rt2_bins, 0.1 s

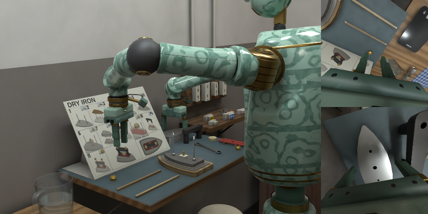R 589 -269 38, 0 1 -100, -98 18 0, 110. L 496 282 152, 0 0 -100, -7 100 0, 36. Base. Camera -249 1285 525, 49 -84 -21, -87 -50 -3

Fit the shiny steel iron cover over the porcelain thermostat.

0 129 128 127 128 128 128 0 128 128 128 128 128 128 173 128 128 128
